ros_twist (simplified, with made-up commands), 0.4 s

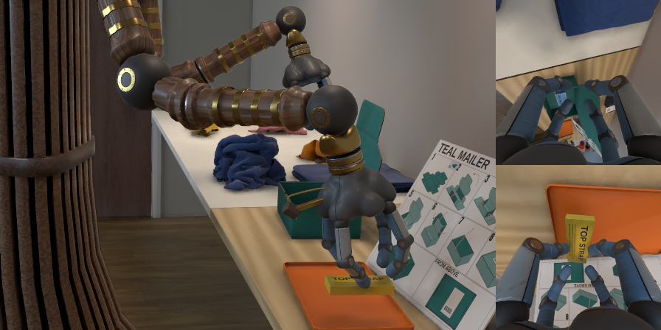R 699 -596 893, 30 8 -95, 46 86 22, 50, tips 0 -36 178, 36 3 177, 0 33 176, -33 0 177. L 581 211 1022, 32 -19 -93, 57 82 2, 40, tips 0 30 179, 30 0 178, 0 -30 178, -29 0 179. Base. Camera 615 -1854 1323, -10 97 -20, 99 11 3

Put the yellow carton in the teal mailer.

right_twist: {linear: {x: -0.041, y: 0.198, z: 0.025}, angular: {x: 0.00, y: 0.01, z: 0.50}}
right_gripper: {position: 0.048}
right_thumb: {thumb_x: 0.000, thumb_y: 0.000, thumb_z: 0.000}
right_index: {index_x: 0.000, index_y: 0.000, index_z: 0.000}
right_middle: {middle_x: 0.000, middle_y: 0.000, middle_z: 0.000}
right_ring: {ring_x: 0.000, ring_y: 0.000, ring_z: 0.000}
left_twist: {linear: {x: 0.000, y: 0.001, z: 0.000}, angular: {x: 0.00, y: 0.00, z: 0.00}}
left_gripper: {position: 0.040}
left_thumb: {thumb_x: 0.000, thumb_y: 0.000, thumb_z: 0.000}
left_index: {index_x: 0.000, index_y: 0.000, index_z: 0.000}
left_middle: {middle_x: 0.000, middle_y: 0.000, middle_z: 0.000}
left_ring: {ring_x: 0.000, ring_y: 0.000, ring_z: 0.000}
cmd_vel: {linear: {x: 0.000, y: 0.000}, angular: {z: 0.000}}
